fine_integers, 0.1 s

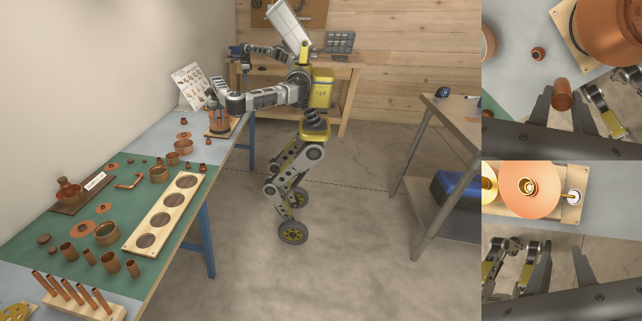R 401 -281 232, 0 0 -100, 33 -95 0, 31. L 453 161 149, 1 -1 -100, -72 -69 0, 28. Base. Camera 40 1325 720, 20 -80 -57, -97 -23 -2
40109,-28075,23195,30944,5187,26,3070,45255,16075,14930,28856,-12304,128,2791,0,0,0

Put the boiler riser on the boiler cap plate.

40141,-28070,23188,30947,5189,27,3070,46022,14220,19898,28863,-12308,106,1304,-4,1,1
